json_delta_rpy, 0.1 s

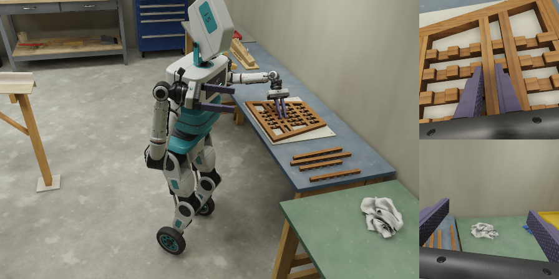R 391 -354 492, 90 43 -7, 43 -90 -1, 128. L 404 392 29, 52 -52 -67, -70 -71 0, 19. Base. Camera 857 -1404 1130, -38 72 -58, 87 49 4

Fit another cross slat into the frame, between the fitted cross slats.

{"left": {"grip": 0.27}}
